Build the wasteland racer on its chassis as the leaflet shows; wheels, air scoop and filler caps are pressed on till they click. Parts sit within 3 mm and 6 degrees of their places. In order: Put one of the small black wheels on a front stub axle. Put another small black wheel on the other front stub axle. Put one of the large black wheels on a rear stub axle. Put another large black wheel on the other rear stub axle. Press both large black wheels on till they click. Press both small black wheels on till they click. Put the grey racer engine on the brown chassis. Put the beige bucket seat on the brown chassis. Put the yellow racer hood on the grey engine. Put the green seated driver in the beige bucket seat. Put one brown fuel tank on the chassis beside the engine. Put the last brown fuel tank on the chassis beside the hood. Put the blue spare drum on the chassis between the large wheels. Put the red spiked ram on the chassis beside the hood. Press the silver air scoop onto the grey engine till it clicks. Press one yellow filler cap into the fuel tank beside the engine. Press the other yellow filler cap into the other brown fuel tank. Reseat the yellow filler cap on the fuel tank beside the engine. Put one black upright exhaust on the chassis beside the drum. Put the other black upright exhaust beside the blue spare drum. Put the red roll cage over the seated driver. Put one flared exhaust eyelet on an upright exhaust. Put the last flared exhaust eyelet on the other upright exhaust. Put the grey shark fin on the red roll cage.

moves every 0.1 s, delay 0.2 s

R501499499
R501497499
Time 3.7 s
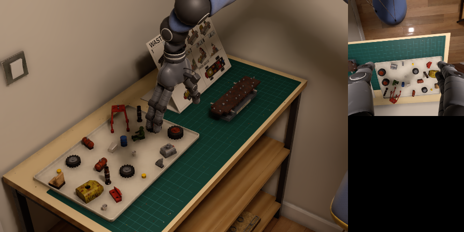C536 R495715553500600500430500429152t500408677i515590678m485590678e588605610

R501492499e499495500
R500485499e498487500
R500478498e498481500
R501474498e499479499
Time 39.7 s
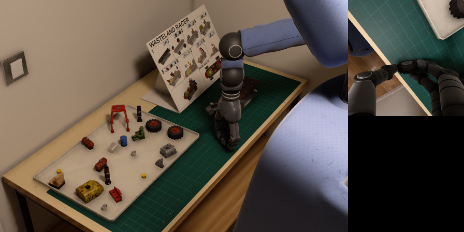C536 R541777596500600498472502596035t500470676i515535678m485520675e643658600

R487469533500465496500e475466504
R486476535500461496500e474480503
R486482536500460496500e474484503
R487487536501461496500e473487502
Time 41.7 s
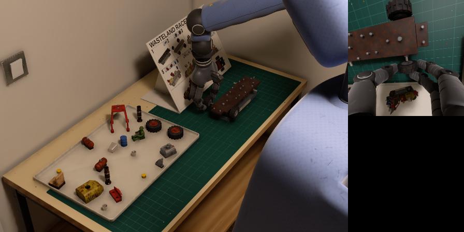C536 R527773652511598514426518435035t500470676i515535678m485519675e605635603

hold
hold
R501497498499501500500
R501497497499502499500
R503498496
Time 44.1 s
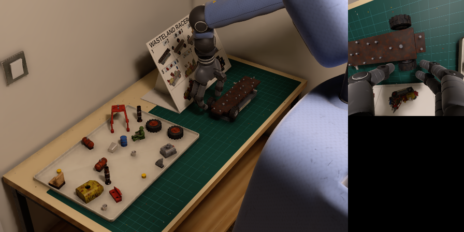C536 R529770649512598513425518436058t500459676i515542678m485538677e609633603

R499496498t500498500i500501500m500503500
R495488495500502501500
R489480492501505501500i500501500
R477479485502510503500
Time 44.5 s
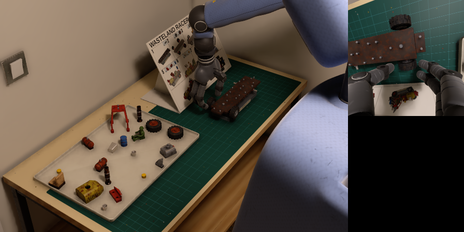C536 R529769649512598513425517436060t500458676i515541678m485540677e609633603

R464483477503516505500
R455490473503520506500e474505499
R451494472503521506500e467506498
R451499471503522506500
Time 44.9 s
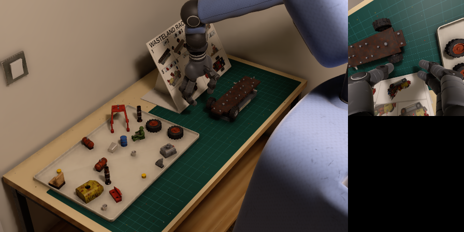C536 R515762641508599515412514455062t500457676i515542678m485541677e603632603

R452502471503522507500
R452506472504521507500
R452509473504520506500e462517495
R455513475503517505500e460516493
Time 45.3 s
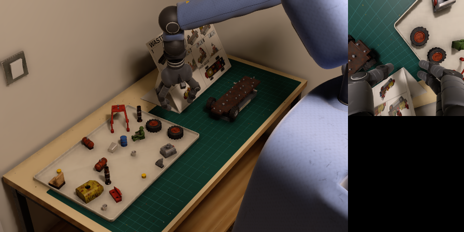C536 R494763630504598518401507486062t500457676i515542678m485541677e589636602

R461515479502514505500e465516493
R475517486501508503500e476518495
R487514494501503502500
R496510498
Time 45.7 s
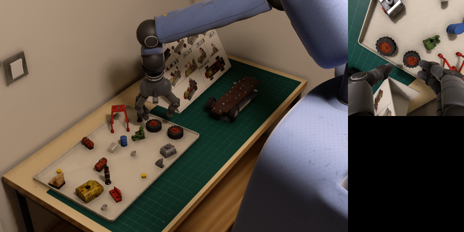C536 R478769623503598520400502506062t500457676i515542678m485541677e577641599

R499503499
hold
hold
hold
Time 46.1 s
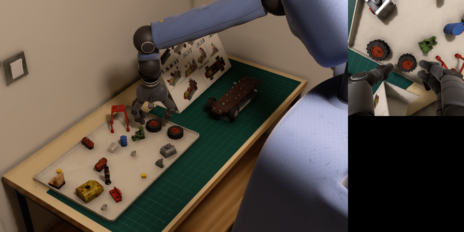C536 R476773622502598520400501507062t500457676i515542678m485541677e573644599

hold
hold
hold
R500502500
R500507501
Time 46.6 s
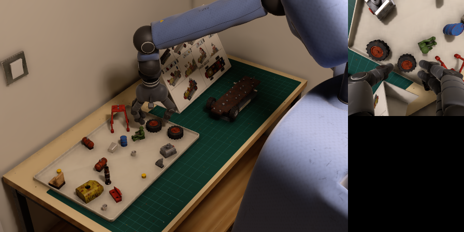C536 R476773622502598520400501507062t500457676i515542678m485541677e573644599

R500512502
R500513502
R501511501
R501508500
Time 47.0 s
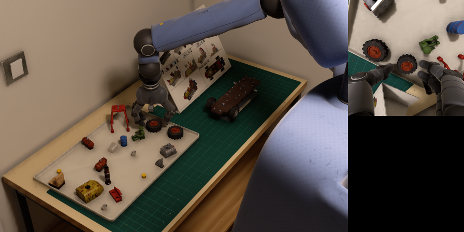C536 R476778623502598520400501507062t500457676i515542678m485541677e573648599

hold
R500500499
hold
hold
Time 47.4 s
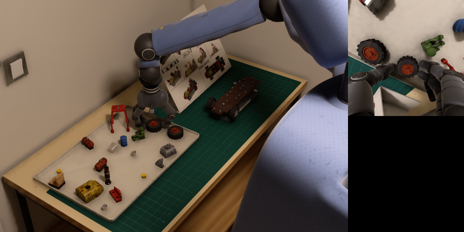C536 R476780624502598520400501507062t500457676i515542678m485541677e573649599

Rt500504500i500496500m500497500
R500499499m500496500
Rt500504500i500495500
Rt500504500i500495500m500496500
Rt500504500i500495500m500496500
Rt500504500i500500501
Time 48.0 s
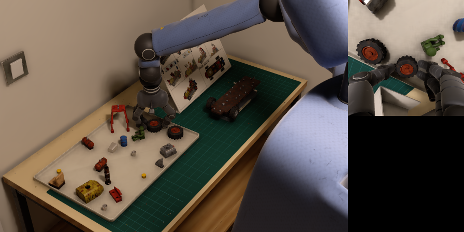C536 R476780624502598520400501507054t500461676i515538678m485538677e573649599

Rt500500501m500501500
R500497498t500509498i500493498m500494499
R500492499t500518495i500485496m500487497
R502485499500501501500t500525492i500480495m500481496
R509473501499504505500e523487506
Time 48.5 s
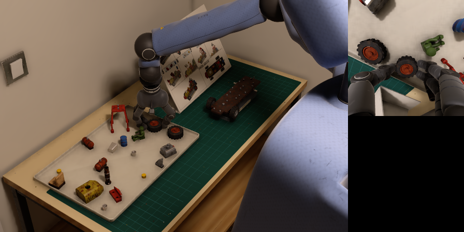C536 R476779624502598520400500507049t500464676i515536678m485535677e573649599

R519465504498507509500t500524492i500480495m500481495e542484510
R528466507496510513500t500524493m500482496e561485512
R533473508495512515500t500523493e572494510
R534478509495513516500i500481495m500483496e578501507
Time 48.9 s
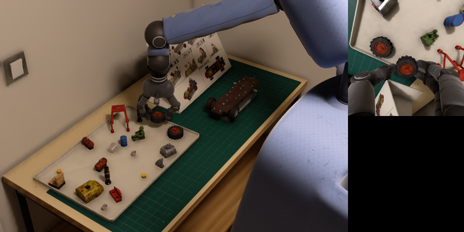C536 R483767626492598518402489517048t500465676i515535678m485535677e590642602

R535484508495513517500
R534483510495514517500
R536488509494514518500
R537489509494514519500t500522494i500482496
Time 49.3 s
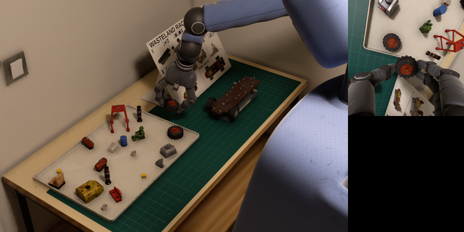C536 R495760629475595516410471534048t500465676i515535678m485535678e615642604

R539490510495514519500e580518484
R540492510495515519500e579517479
R542493511494515520500m500484496e576517474
R544495511494516522500t500521494
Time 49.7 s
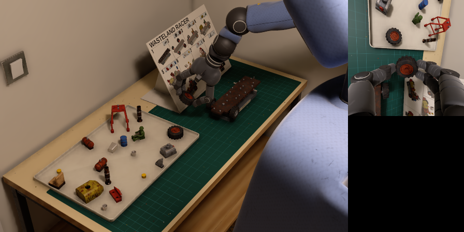C536 R511756634454587517430453554048t500465676i515535678m485535678e648649599

R545496512494517523500
R546498512494517522500
R544499512494516522500
R542500512495516521500
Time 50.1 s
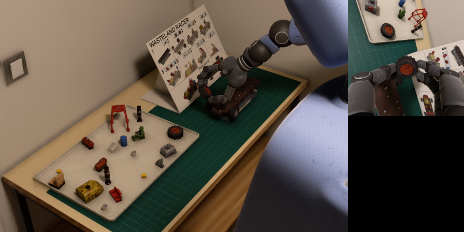C536 R531754640433570525466441573048t500465676i515535678m485535678e686657583

R540502511495515520500
R539504511495514519500
R539505512496514519500
R539506512496514519500
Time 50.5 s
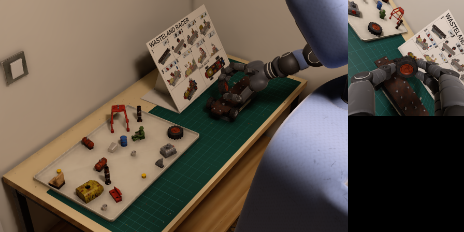C536 R546754645424554535496442581048t500465676i515535678m485535678e700659573

R539507511496514518500
R539509512496514518500
R539512513496514517500
R541517516496513517500e497509502
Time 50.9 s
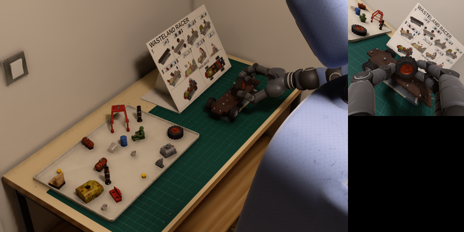C536 R565757651421535550530452582048t500465676i515535678m485535678e710661564

R541522518496513516500e491512507
R534528519498509511500
R524535517499505506500
R511530513500503503500
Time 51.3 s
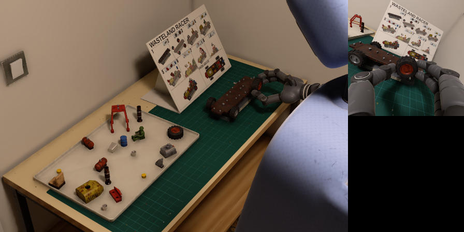C536 R580764657424523560551464578048t500465676i515535678m485535678e709663564

R500520508
R496509504
R497503500
hold
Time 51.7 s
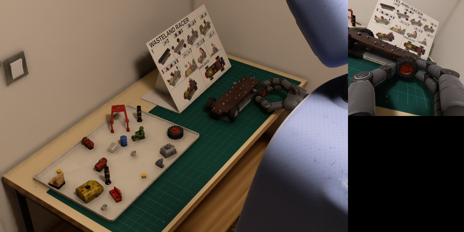C536 R584775663425520563555466577048t500465676i515535678m485535678e703670568

hold
R500499499
hold
hold
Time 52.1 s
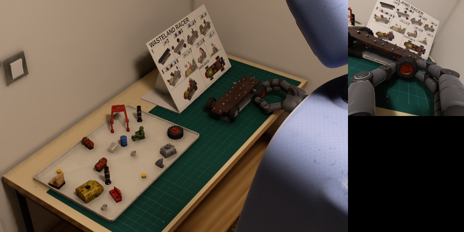C536 R583775663425520563555466576048t500465676i515535678m485535678e702671569

hold
R499497499
R497497500501500501500
R495498502
R494499503
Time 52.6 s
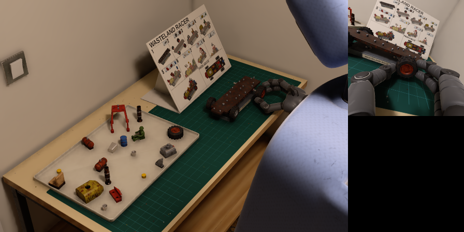C536 R583776663425520563555466576048t500465676i515535678m485535678e702671569

R495498503
R495498501
R496498501
hold
